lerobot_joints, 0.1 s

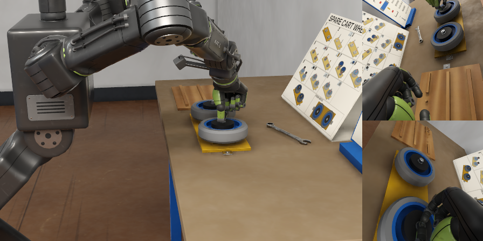R joints 123 37 -129 114 115 -28 -11, 430 -63 48, 1 1 -100, 36 93 1, 2, tips 17 34 106, 18 58 108, 7 45 62, -10 41 56, -22 42 51. L joints 129 80 -119 97 124 -72 -46, 425 370 119, -1 -1 -100, -50 86 0, 11, tips 17 -28 106, 17 -66 108, 6 -44 74, -9 -40 66, -21 -39 59. Torso joints 332. Base. Camera 206 -1455 508, 8 95 -31, 100 -9 -2
{"right_j1.pos": 122.6, "right_j2.pos": 37.3, "right_j3.pos": -129.0, "right_j4.pos": 113.7, "right_j5.pos": 114.9, "right_j6.pos": -27.6, "right_j7.pos": -10.5, "right_grip.pos": 2, "right_thumb_x.pos": 17.4, "right_thumb_y.pos": 34.1, "right_thumb_z.pos": 105.8, "right_index_x.pos": 18.3, "right_index_y.pos": 57.7, "right_index_z.pos": 108.3, "right_middle_x.pos": 6.7, "right_middle_y.pos": 44.8, "right_middle_z.pos": 62.3, "right_ring_x.pos": -10.3, "right_ring_y.pos": 41.4, "right_ring_z.pos": 56.2, "right_little_x.pos": -21.9, "right_little_y.pos": 41.8, "right_little_z.pos": 51.0, "left_j1.pos": 129.1, "left_j2.pos": 80.0, "left_j3.pos": -119.3, "left_j4.pos": 97.1, "left_j5.pos": 123.9, "left_j6.pos": -71.9, "left_j7.pos": -45.9, "left_grip.pos": 12, "left_thumb_x.pos": 17.4, "left_thumb_y.pos": -28.4, "left_thumb_z.pos": 106.2, "left_index_x.pos": 17.4, "left_index_y.pos": -66.0, "left_index_z.pos": 107.5, "left_middle_x.pos": 5.9, "left_middle_y.pos": -43.8, "left_middle_z.pos": 74.0, "left_ring_x.pos": -9.5, "left_ring_y.pos": -39.8, "left_ring_z.pos": 65.6, "left_little_x.pos": -21.0, "left_little_y.pos": -39.4, "left_little_z.pos": 59.3, "t1.pos": 331.7, "forward.pos": 0.0, "left.pos": 0.0, "turn_left.pos": 0.0}

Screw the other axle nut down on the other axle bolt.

{"right_j1.pos": 133.1, "right_j2.pos": 29.3, "right_j3.pos": -141.5, "right_j4.pos": 117.8, "right_j5.pos": 106.9, "right_j6.pos": -16.2, "right_j7.pos": 11.9, "right_grip.pos": 0, "right_thumb_x.pos": 18.4, "right_thumb_y.pos": 39.8, "right_thumb_z.pos": 103.6, "right_index_x.pos": 19.4, "right_index_y.pos": 51.0, "right_index_z.pos": 104.7, "right_middle_x.pos": 6.7, "right_middle_y.pos": 44.9, "right_middle_z.pos": 62.1, "right_ring_x.pos": -10.4, "right_ring_y.pos": 42.5, "right_ring_z.pos": 55.6, "right_little_x.pos": -21.3, "right_little_y.pos": 41.3, "right_little_z.pos": 51.0, "left_j1.pos": 129.3, "left_j2.pos": 79.9, "left_j3.pos": -119.2, "left_j4.pos": 97.0, "left_j5.pos": 124.0, "left_j6.pos": -72.2, "left_j7.pos": -45.8, "left_grip.pos": 12, "left_thumb_x.pos": 17.9, "left_thumb_y.pos": -28.0, "left_thumb_z.pos": 106.6, "left_index_x.pos": 17.3, "left_index_y.pos": -65.8, "left_index_z.pos": 107.4, "left_middle_x.pos": 5.8, "left_middle_y.pos": -43.1, "left_middle_z.pos": 73.6, "left_ring_x.pos": -9.5, "left_ring_y.pos": -39.9, "left_ring_z.pos": 65.0, "left_little_x.pos": -21.7, "left_little_y.pos": -39.5, "left_little_z.pos": 58.7, "t1.pos": 329.8, "forward.pos": 0.2, "left.pos": 0.2, "turn_left.pos": 0.0}
